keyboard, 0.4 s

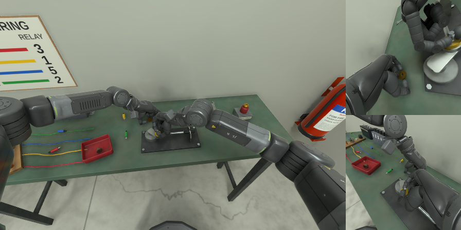R -68 491 365, -44 86 -25, -54 -3 84, 0, tips 20 37 103, 19 55 104, 6 45 62, -10 43 56, -22 42 51. L -114 549 487, 0 100 0, -83 0 -56, 19, tips 17 -23 106, 17 -71 107, 6 -44 74, -10 -40 66, -22 -40 59. Head 2 45. Camera 1407, 0 72 69, 100 0 0

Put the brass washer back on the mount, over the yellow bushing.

R> a1 r13 w1 thumb 2 -5 0 index 0 6 -1 L> a1 f1 w1 x7 thumb 1 -5 0 index 1 6 0
